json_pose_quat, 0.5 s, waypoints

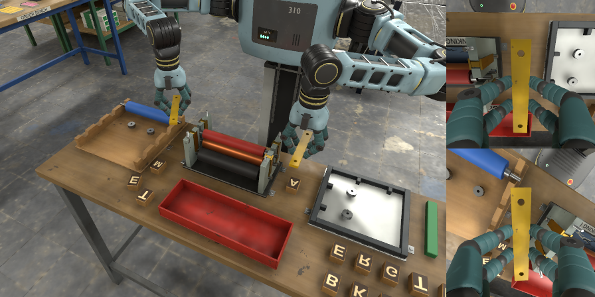R 454 -190 974, 0 1 -100, -50 86 1, 15, tips 19 -15 129, 19 16 131, -19 16 130, -19 -15 130. L 452 190 972, 0 0 -100, -2 100 0, 15, tips 19 15 129, 19 -16 130, -19 -16 130, -19 15 130. Base. Camera 1025 273 1469, -65 -35 -67, -46 89 -1
{"right": {"position": [0.454, -0.190, 0.974], "rotation": [0.003, -0.260, 0.966, 0.004], "gripper": 0.015, "thumb": [0.019, -0.015, 0.129], "index": [0.019, 0.016, 0.131], "middle": [-0.019, 0.016, 0.130], "ring": [-0.019, -0.015, 0.130]}, "left": {"position": [0.452, 0.190, 0.972], "rotation": [0.001, -0.010, 1.000, -0.001], "gripper": 0.015, "thumb": [0.019, 0.015, 0.129], "index": [0.019, -0.016, 0.130], "middle": [-0.019, -0.016, 0.130], "ring": [-0.019, 0.015, 0.130]}, "base": [0.000, 0.000, 0.000]}

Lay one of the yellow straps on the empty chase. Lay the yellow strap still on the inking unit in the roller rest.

{"right": {"position": [0.451, -0.313, 0.924], "rotation": [0.001, -0.623, 0.783, 0.003], "gripper": 0.000, "thumb": [0.019, 0.015, 0.110], "index": [0.019, -0.031, 0.091], "middle": [-0.019, -0.030, 0.091], "ring": [-0.019, 0.030, 0.093]}, "left": {"position": [0.452, 0.306, 0.921], "rotation": [0.000, -0.007, 1.000, -0.002], "gripper": 0.000, "thumb": [0.019, -0.015, 0.110], "index": [0.019, 0.029, 0.092], "middle": [-0.019, 0.028, 0.093], "ring": [-0.019, -0.028, 0.094]}}
